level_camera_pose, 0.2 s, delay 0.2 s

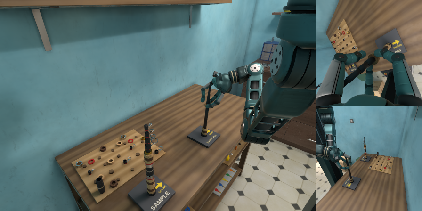R 224 408 745, -54 84 5, 79 52 -31, 26, tips 0 -18 150, 20 11 152, -20 12 152. Base. Camera 625, -2 49 87, 100 3 0
R556602436446584505579552469026t500500500i500500500m500500500 B500500500

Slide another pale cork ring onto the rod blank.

R556614436446584503579552467012i495497498m506496498
